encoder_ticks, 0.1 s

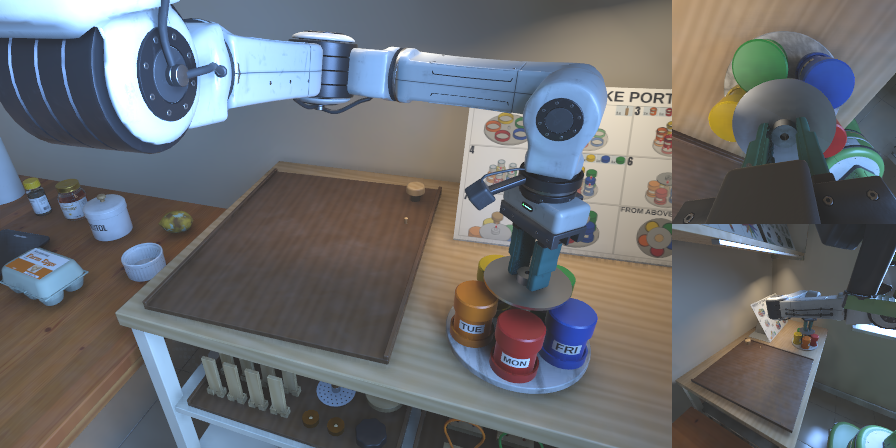R joints -1 77 93 102 -76 -90 -52, 599 -347 126, 0 0 -100, -76 -65 0, 27. Torso joints 506. Base. Camera 51 -287 531, 79 31 -54, 33 -94 -5
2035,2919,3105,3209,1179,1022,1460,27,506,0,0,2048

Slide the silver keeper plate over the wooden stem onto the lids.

2034,2908,3115,3203,1192,1031,1463,0,506,0,0,2048
